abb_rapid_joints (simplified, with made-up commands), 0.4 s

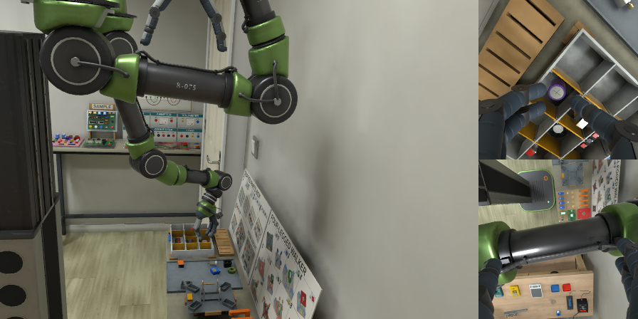R joints -4 76 129 -3 115 2, 274 -201 1619, 0 0 -100, 100 0 0, 126, tips 0 -75 146, 12 74 147, -12 74 147. L joints 29 13 62 4 -113 6, 412 396 861, 1 1 -100, -82 -57 -2, 25, tips 0 21 145, 12 -22 147, -12 -21 146. Torso joints 829. Base. Camera 235 -981 1625, 20 93 -30, 98 -18 8
T_ROB_R: MoveAbsJ [-3.9,76.0,129.3,-2.8,114.7,1.9], v10, fine, tool0;
T_ROB_R: g_MoveTo 126.1;
T_ROB_R: Set_thumb [0.0,-74.8,145.6];
T_ROB_R: Set_index [11.5,73.6,146.7];
T_ROB_R: Set_middle [-11.5,73.6,146.7];
T_ROB_L: MoveAbsJ [28.9,12.6,62.3,4.0,-113.4,6.3], v10, fine, tool0;
T_ROB_L: g_MoveTo 25.4;
T_ROB_L: Set_thumb [0.0,21.1,145.1];
T_ROB_L: Set_index [11.5,-21.9,147.1];
T_ROB_L: Set_middle [-11.5,-21.0,146.3];
Set_torso [828.9];
Set_base [0.0,0.0,0.0];

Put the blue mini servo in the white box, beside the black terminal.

T_ROB_L: MoveAbsJ [17.1,7.7,69.2,-16.9,-110.8,-24.8], v300, fine, tool0;
T_ROB_L: g_MoveTo 28.8;
T_ROB_L: Set_thumb [0.0,23.5,145.1];
T_ROB_L: Set_index [11.5,-22.5,147.3];
T_ROB_L: Set_middle [-11.5,-22.6,146.4];
Set_base [0.1,-0.1,0.0];
